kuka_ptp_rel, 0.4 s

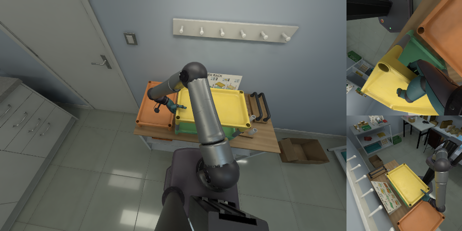R joints -25 66 26 80 -55 91 -20, 437 147 271, 2 -100 -4, -5 4 -100, 43, tips 15 20 124, 21 79 125, 4 78 125, -12 76 121, -27 75 110. Torso joints 871. Base. Camera 8 165 958, 48 7 -88, 14 -99 0

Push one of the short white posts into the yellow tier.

GRIP(49.8)
SET_thumb({thumb_x 0.2, thumb_y 4.0, thumb_z 0.8})
SET_index({index_x -0.3, index_y -1.3, index_z -0.2})
SET_ring({ring_x 0.0, ring_y 1.0, ring_z 0.2})
SET_little({little_x -0.2, little_y 2.5, little_z -0.4})
